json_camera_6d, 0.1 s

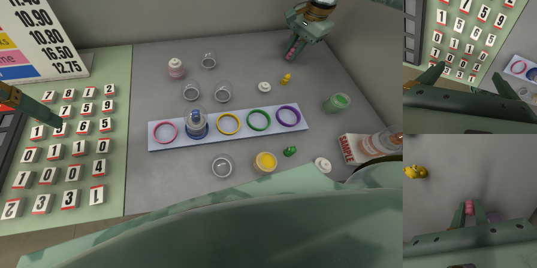R 315 -283 523, 0 40 92, -49 -80 35, 20. L -315 -7 251, 0 39 92, 96 -27 11, 110. Base. Camera 1191, 0 -40 -92
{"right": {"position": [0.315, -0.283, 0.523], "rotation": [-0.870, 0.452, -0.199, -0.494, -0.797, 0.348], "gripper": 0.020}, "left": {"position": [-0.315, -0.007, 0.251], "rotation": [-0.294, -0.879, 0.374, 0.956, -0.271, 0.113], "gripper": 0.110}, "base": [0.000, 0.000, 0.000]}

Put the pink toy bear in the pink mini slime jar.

{"right": {"position": [0.291, -0.287, 0.502], "rotation": [-0.909, 0.380, -0.168, -0.416, -0.833, 0.364], "gripper": 0.000}, "left": {"position": [-0.315, -0.007, 0.252], "rotation": [-0.294, -0.880, 0.374, 0.956, -0.271, 0.113], "gripper": 0.110}, "base": [0.000, 0.000, 0.000]}
